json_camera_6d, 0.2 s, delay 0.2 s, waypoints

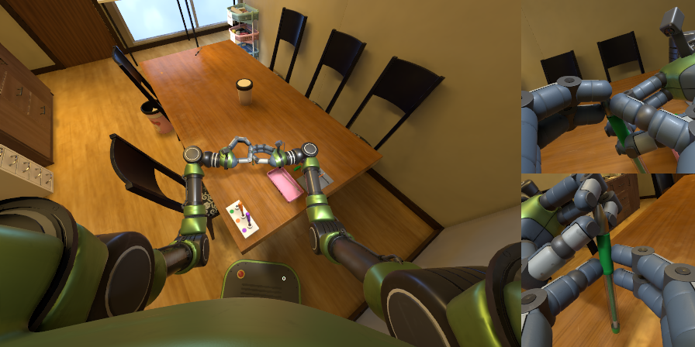R -34 -93 760, -93 -25 27, 37 -69 62, 5, tips 0 -12 145, 12 10 146, -12 10 146. L -39 -122 728, 83 -52 18, 54 83 -9, 1, tips 0 10 130, 12 -6 129, -12 -9 131. Base. Camera 741, 0 -54 -84
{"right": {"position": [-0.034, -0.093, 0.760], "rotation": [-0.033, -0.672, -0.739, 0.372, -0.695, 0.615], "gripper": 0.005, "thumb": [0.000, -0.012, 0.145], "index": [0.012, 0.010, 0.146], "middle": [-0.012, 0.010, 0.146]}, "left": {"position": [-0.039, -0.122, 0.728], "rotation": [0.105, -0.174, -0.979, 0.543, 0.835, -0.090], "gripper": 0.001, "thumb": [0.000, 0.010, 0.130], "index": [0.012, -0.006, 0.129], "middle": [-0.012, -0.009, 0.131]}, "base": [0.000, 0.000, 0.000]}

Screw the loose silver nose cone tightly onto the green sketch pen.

{"right": {"position": [-0.034, -0.093, 0.760], "rotation": [-0.033, -0.673, -0.739, 0.372, -0.695, 0.616], "gripper": 0.000, "thumb": [0.000, 0.002, 0.139], "index": [0.012, -0.005, 0.140], "middle": [-0.012, -0.002, 0.140]}, "left": {"position": [-0.038, -0.124, 0.728], "rotation": [0.097, -0.181, -0.979, 0.546, 0.832, -0.099], "gripper": 0.020, "thumb": [0.000, 0.022, 0.130], "index": [0.012, -0.021, 0.130], "middle": [-0.012, -0.022, 0.131]}, "base": [0.000, 0.000, 0.000]}
